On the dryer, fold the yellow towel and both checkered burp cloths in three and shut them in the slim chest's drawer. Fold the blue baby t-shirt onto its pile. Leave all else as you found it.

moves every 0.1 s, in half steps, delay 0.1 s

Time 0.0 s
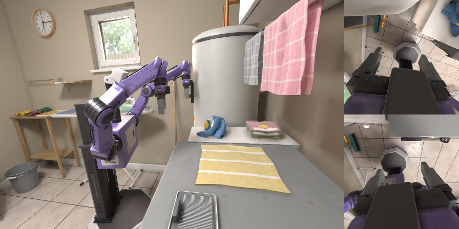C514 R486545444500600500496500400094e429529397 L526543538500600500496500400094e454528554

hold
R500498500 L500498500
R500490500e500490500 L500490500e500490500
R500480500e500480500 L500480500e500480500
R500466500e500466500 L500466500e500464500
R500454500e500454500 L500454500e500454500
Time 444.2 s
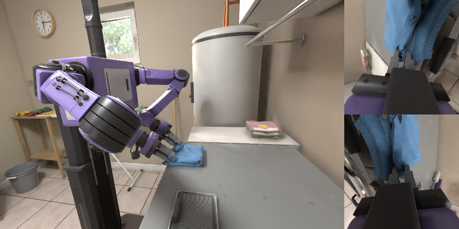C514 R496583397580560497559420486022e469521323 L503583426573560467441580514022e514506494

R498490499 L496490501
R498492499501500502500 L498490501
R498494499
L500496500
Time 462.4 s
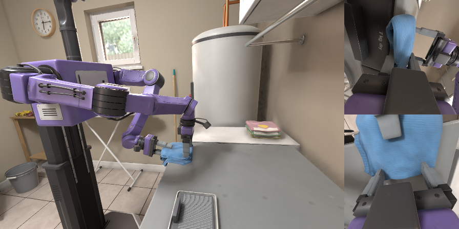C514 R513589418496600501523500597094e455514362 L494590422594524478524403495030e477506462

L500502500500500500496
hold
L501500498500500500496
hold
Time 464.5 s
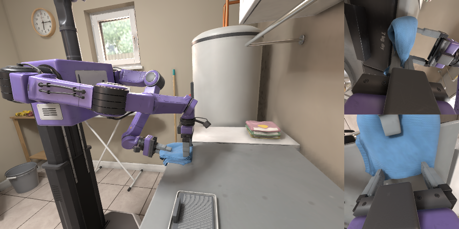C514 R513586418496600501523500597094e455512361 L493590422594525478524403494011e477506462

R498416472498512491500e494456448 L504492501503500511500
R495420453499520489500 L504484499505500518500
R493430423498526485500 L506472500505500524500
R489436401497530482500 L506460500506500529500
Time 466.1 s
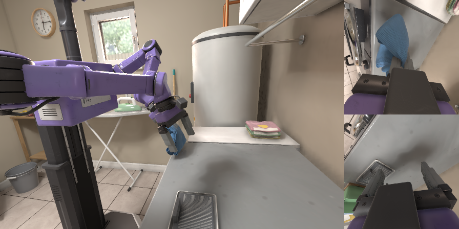C514 R506557374538592499566473570094e427497314 L502560426560579487579439493010e474462497

R490494483514518481500 L528476519486464527500
R492494485516516482500 L525480520486464525500
R495494490510512486500 L519486514489474518500
R497498495507508492500 L510492509493484510500
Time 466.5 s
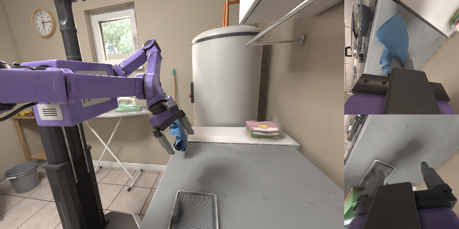C514 R505556372547588502569461561094e420499310 L506557429551586491586450511010e473461502

R498500499
L501498502
hold
hold
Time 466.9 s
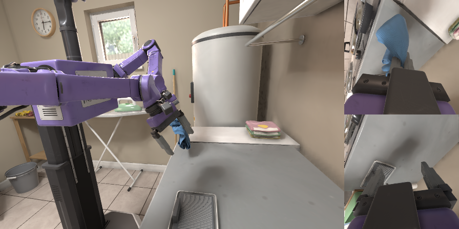C514 R505556371550587503569459559094e420499309 L506556429548587491587453516010e472461503

hold
hold
hold
hold
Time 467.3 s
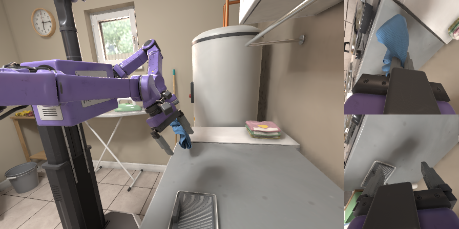C514 R505556371549587503569459559094e420499309 L507556430549587491587453516010e472461503

hold
hold
hold
hold
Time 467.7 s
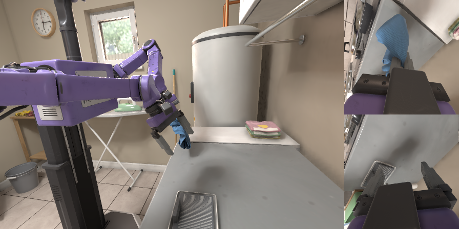C514 R505556371549587503569459559094e420499309 L507556430549587491587453516010e472461503

hold
hold
hold
hold
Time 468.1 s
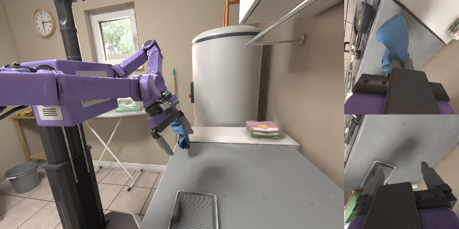C514 R505556371549587503569459559094e420499309 L507556430549587491587453516010e472461503

hold
hold
hold
hold
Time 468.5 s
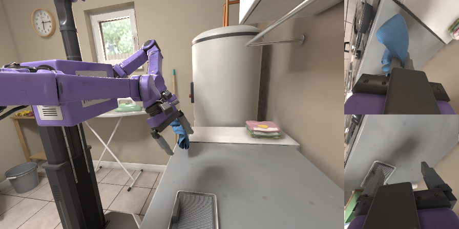C514 R505556371549587503569459559094e420499309 L507556430549587491587453516010e472461503

hold
hold
hold
hold
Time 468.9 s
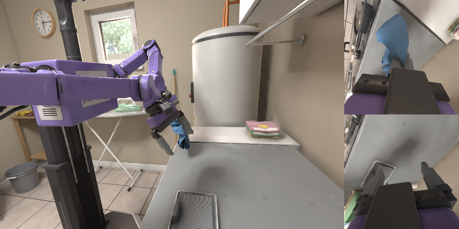C514 R505556371549587503569459559094e420499309 L507556430549587491587453516010e472461503

hold
hold
R499498498506506495500 L507496506496488507500
R497496495509510490500 L515492515492478514500
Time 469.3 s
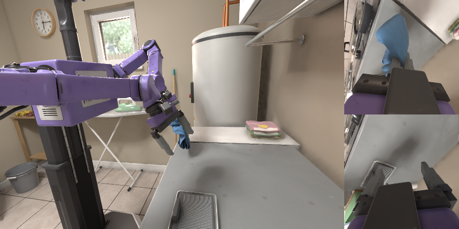C514 R505556371550587503570458559094e420499309 L507556430548587492587454517010e472461503

R494496492513514485500 L521488521488468521500e502510530
R494494492516516482500 L522488523486464525500
R494494492516518482500 L522488523486462525500
R495494494516518482500 L522490523486462525500
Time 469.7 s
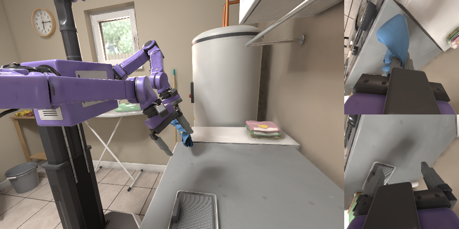C514 R504555370556583505570450551094e415500307 L509554432541591493587463532010e472462507

R495496494516516482500 L523490521487462523500
R497498497515514484500 L523490521488460521500
R497498497517512486500 L521490521489458518500
R496498499516510488500 L521490523489456516500
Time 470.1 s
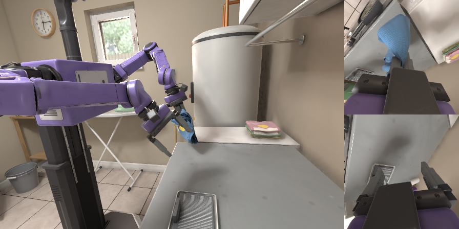C514 R503554369564576506569439539094e411501305 L513553436530595494582478553010e472463510

R496500499515508490500 L521490521492456514500
R496500499515506490500 L519490520492456512500
R497500497515506490500 L520490518492454512500e499500502
R497500497515506490500 L519492520493454510500
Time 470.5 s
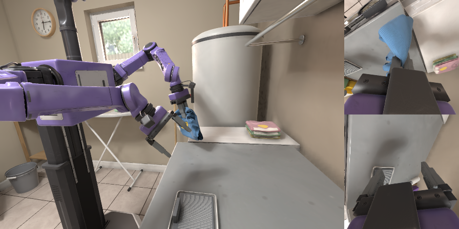C514 R503554369568572510567432531094e407502304 L516551439524597496568486572010e472462511

R496502499515508490500 L519492520492454512500
R496502501515508490500 L519494520492454512500
R498500501515508490500 L519494520492454512500
R498500499515506490500 L519494520494454513500
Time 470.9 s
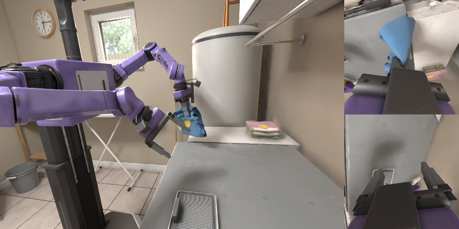C514 R502554369572568512565428524094e404504303 L519551442520598497553492585010e472462511

R498500499515506490500 L519492520494456513500
R498500499515506490500 L519492520493456510500
R500500500512506493500 L519492522491454508500
R500498500510504495500 L521492523490454505500
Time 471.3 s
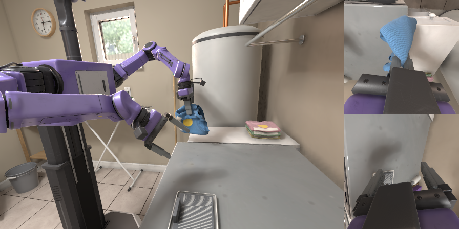C514 R502554369576563515561423516094e401505303 L522550445514599498532498595010e472462511

L522492523491454502500
L524492524490454499500e494496513
R500500500 L524492524490454497500e492496512
L524492526491454495500
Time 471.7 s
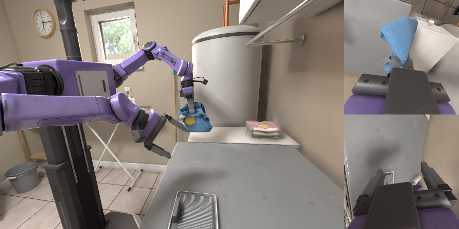C514 R502554369577562517560421513094e400505303 L525548448514599496506504600010e471461512

L526492526491454495500
L526492526491454495500
L526492526489454495500
L525492528489454495500
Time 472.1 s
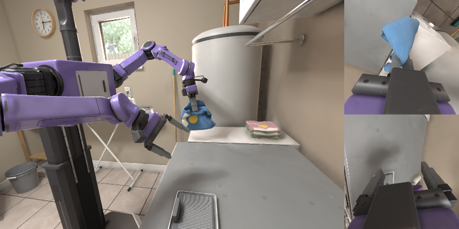C514 R502554369577562517560421513094e400505303 L529547452518598495482508598010e469460514

L525492528489454495500
L525492528491454495500
L523494528491454495500
L524494526489454495500
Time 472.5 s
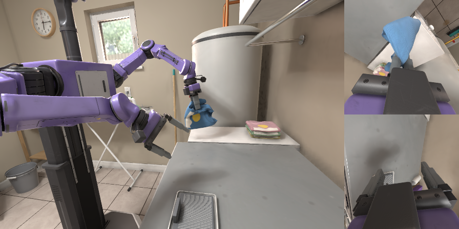C514 R502554369577562517560421513094e400505303 L533546457521598494460514591010e468458514

L524496526488454492500
L524496526484456491500e492494514
L524496526482456491500
L524494526482458491500
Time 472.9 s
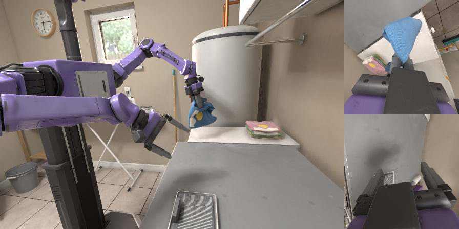C514 R502554369577562517560421513094e400505303 L536546460526596493443521580010e466457516

L524496526482458491500
L524494524482458491500
L524494524480456490500
L524496526480456490500
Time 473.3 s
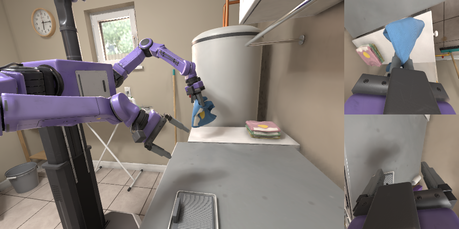C514 R502554369577562517560421513094e400505303 L540545464532594490429531563010e464455517

L524496526480458490500
L523496528482458491500
L524496526482458491500
L522496525482458491500
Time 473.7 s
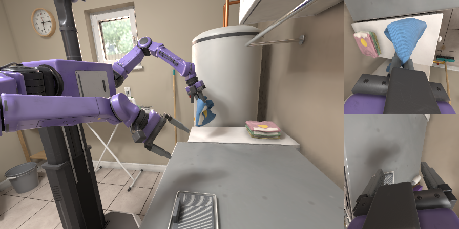C514 R502554369577562517560421513094e400505303 L543545468539591489419540542010e463453517

L521496521483464493500
L515498519487470494500
L511498512491480495500
hold
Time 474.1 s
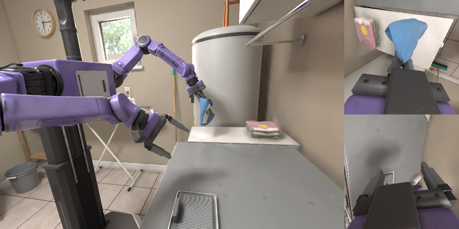C514 R502554369577562517560421513094e400505303 L546544471545589489414546522010e462451515

hold
hold
L500500500500500500500
hold
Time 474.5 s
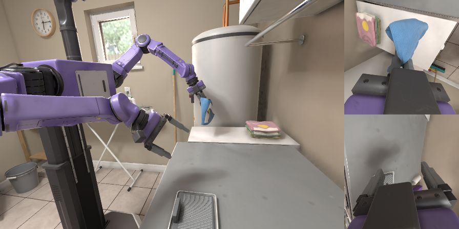C514 R502554369577562517560421513094e400505303 L547544471546588490414547520010e461451515

hold
hold
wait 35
B503500500
B513500500
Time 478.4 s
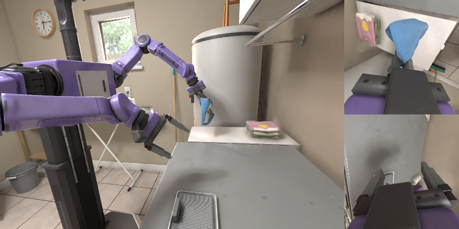C514 R502554369577562516560421513094e401505302 L547544471546588490414547520010e462451515

L500500500 B529500500
B544500500
B553500500
B552500500
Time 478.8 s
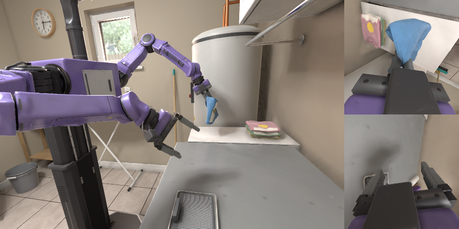C514 R517554365577561516560421513094e415505299 L561544468546588490414547520010e476451511

B544500500
B528500500
hold
hold
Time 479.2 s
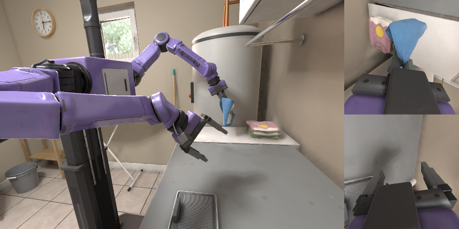C514 R530555362577562517561421513094e428505296 L575545465545588490414547520010e489451509

hold
hold
hold
hold
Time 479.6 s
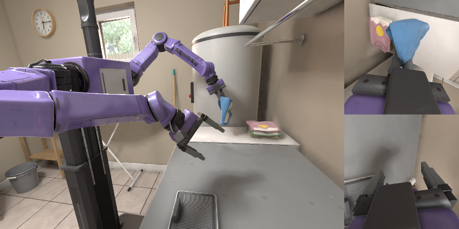C514 R529554363577562516560421513094e427505297 L573544465546588490414547520010e488451509

hold
hold
hold
hold
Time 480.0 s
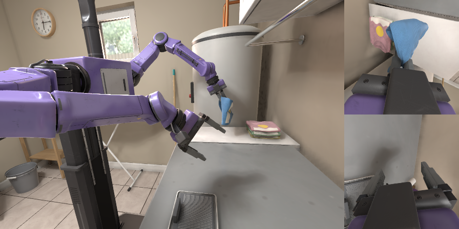C514 R529554363577562516560421513094e427505297 L573544465546588490414547520010e488451509

hold
hold
hold
hold
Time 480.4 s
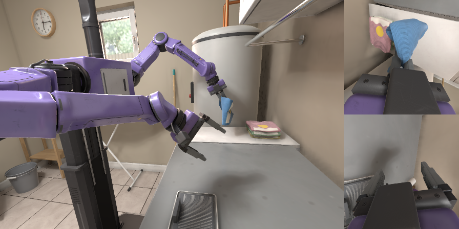C514 R529554363577562517560421513094e427505297 L574544465546588490414547520010e488451509

hold
hold
hold
hold
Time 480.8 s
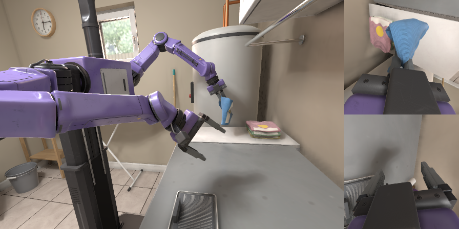C514 R529554363577562517560421513094e427505297 L574544465546588490414547520010e488451509

hold
hold
hold
hold
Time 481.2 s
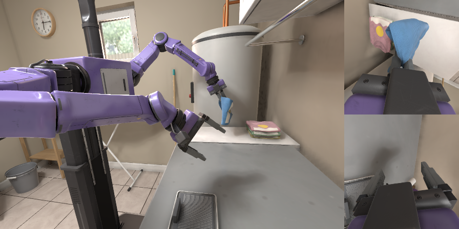C514 R529554363577562516560421513094e427505297 L573544465546588490414547520010e488451509

hold
hold
hold
hold
